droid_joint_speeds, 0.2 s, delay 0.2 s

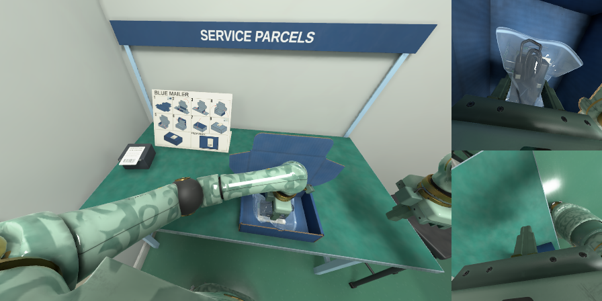R joints 48 64 -40 106 115 -123 -15, 438 -388 156, 0 0 -100, -100 0 0, 0. L joints 55 -7 -69 71 83 -121 27, 426 -79 38, 1 2 -100, -99 -14 -1, 56. Torso joints 349. Base. Head 16 45. Camera 141 22 589, 68 20 -70, 28 -96 0

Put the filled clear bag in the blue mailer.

[0.00, 0.00, 0.00, 0.00, 0.00, 0.00, 0.00, 1.00, 0.01, -0.01, 0.00, -0.03, 0.01, -0.01, -0.01, 0.33, 0.000, 0.000, 0.000, 0.00, 0.00, 0.00]
